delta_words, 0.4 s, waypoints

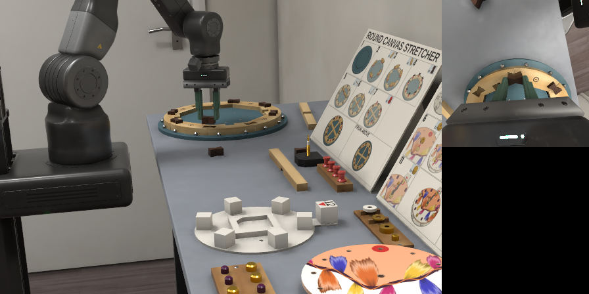R -51 429 1828, 0 100 0, -98 0 21, 31. Base. Camera 488, -1 27 96, 100 5 0

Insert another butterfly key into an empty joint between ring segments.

R right 1 down 4 near 2 close 31 B500500500
